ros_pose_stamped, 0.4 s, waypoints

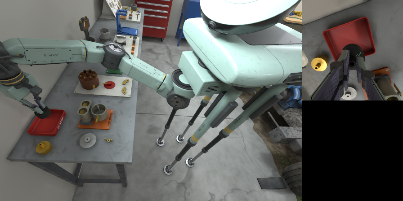R 837 -33 1014, -1 0 -100, -54 -84 0, 11. Base. Camera 529 386 1500, -24 -60 -77, -96 25 11
pose: {position: {x: 0.8371, y: -0.0330, z: 1.0141}, orientation: {x: 0.960, y: -0.282, z: -0.003, w: 0.001}}
gripper: {position: 0.0114}
base: {forward: 0.0000, left: 0.0000, turn_left: 0.000}

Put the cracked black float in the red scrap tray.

pose: {position: {x: 0.8443, y: -0.0347, z: 0.9736}, orientation: {x: 0.960, y: -0.281, z: 0.001, w: 0.000}}
gripper: {position: 0.0080}
base: {forward: -0.0001, left: 0.0000, turn_left: 0.000}
